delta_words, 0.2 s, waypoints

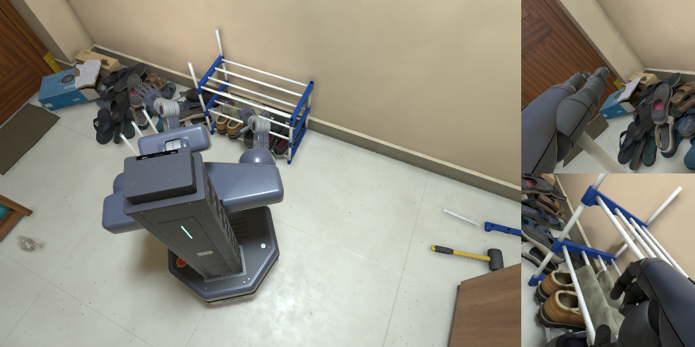R -151 1230 966, -17 94 29, -44 -34 83, 20, tips 17 22 107, 17 71 108, 6 44 74, -10 41 66, -22 39 60. L -559 1088 990, -33 87 35, 62 48 -62, 29, tips 55 -104 74, 27 -143 97, 4 -153 102, -18 -145 97, -40 -123 85. Base. Camera 1586, -5 88 48, 100 5 0

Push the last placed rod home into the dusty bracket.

R down 1 tipaway 0 open 1t500500500i500500500m500500500r500500500l500500500 L left 2 down 29 away 1 tipnear 1 close 1t500500500i500500500m500500500r500500501 B500500500
